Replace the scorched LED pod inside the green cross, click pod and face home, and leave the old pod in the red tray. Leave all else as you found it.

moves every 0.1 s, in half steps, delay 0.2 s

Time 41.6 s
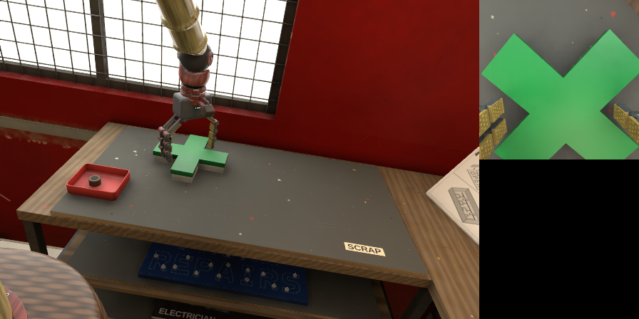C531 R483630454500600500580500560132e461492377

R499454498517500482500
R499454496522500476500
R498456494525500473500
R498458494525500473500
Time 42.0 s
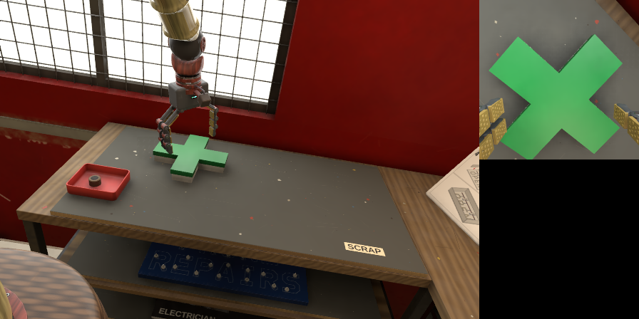C531 R483621454509599509579487560132e457484371

R498458492526500475500
R499458490526500475500
R498458486525500473500
R498458486525500473500
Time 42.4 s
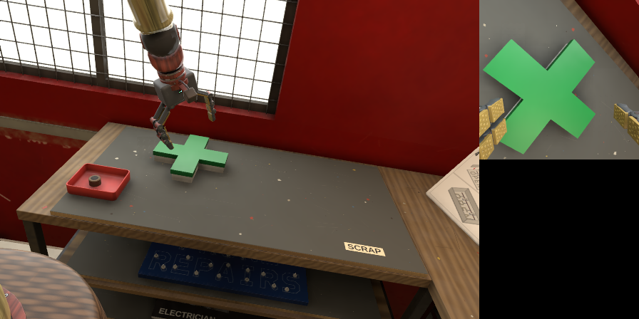C531 R483614453526593525575464556132e450475361

R496460487525500473500
R497460484525500473500
R497460484526500475500
R499462484526500475500
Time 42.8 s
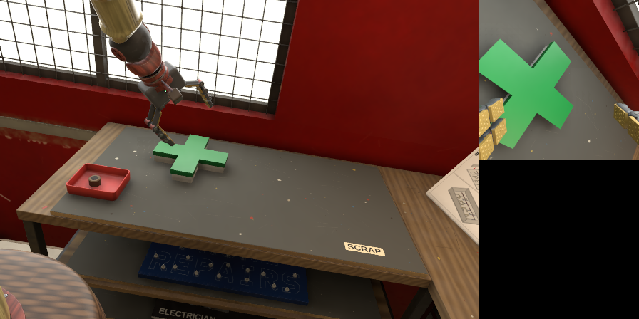C531 R482605450544579543564439546132e443475348

R497468484523500478500e482524464
R498476488517500482500
R500486494510500491500
hold
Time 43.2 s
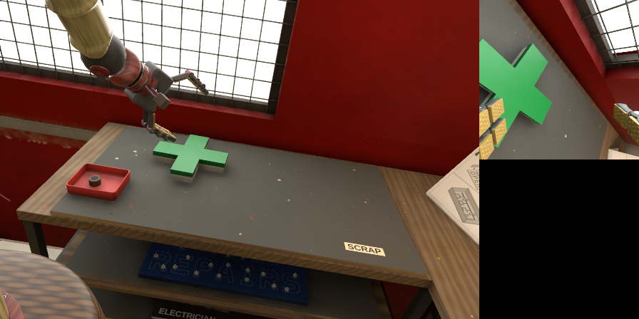C531 R481598447556562555553422534132e439481335

R501496497
hold
hold
hold
R503498497
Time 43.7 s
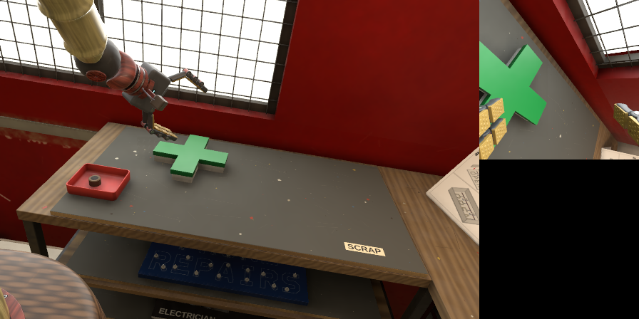C531 R481597447557559557551420532132e438482333

R505498496
hold
hold
hold
hold
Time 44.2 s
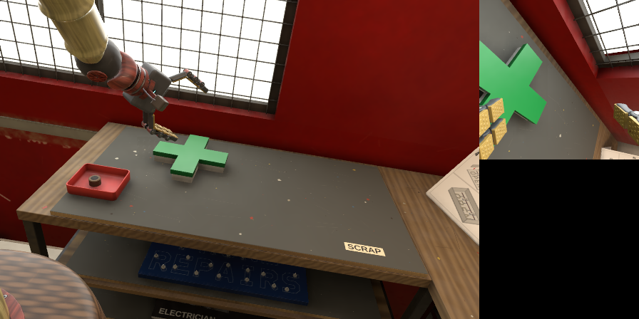C531 R482597447557559557551420532132e438482333

hold
hold
hold
hold
